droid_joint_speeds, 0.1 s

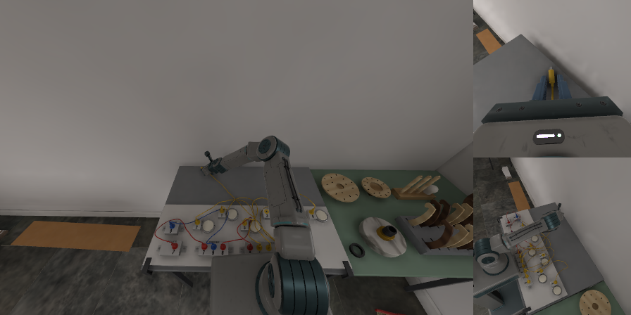R joints 7 75 41 85 15 -11 -69, 714 305 15, 53 54 -66, 71 -70 0, 21. Torso joints 570. Base. Camera 4 143 785, 72 -5 -69, -7 -100 0

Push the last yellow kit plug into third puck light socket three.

[0.00, 0.00, 0.00, 0.00, 0.00, 0.00, 0.00, 0.81, 0.000, 0.000, 0.000, 0.00]
